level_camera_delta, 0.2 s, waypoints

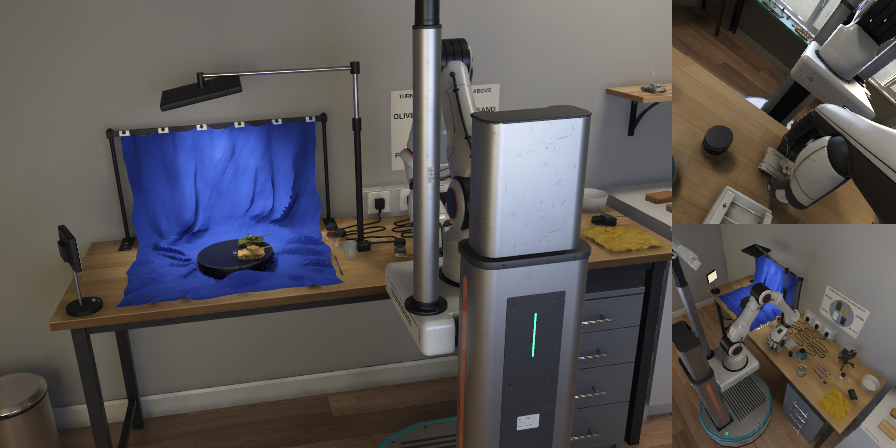R 256 733 1697, 0 100 0, 16 0 -99, 44, tips 21 34 177, 30 99 178, 6 99 178, -17 99 173, -39 103 155. Base. Camera 757, -2 35 94, 100 4 0

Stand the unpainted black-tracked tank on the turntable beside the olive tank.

R500500500500500500499t500504499i500499500m500500499r500496500l500496500 B500500500
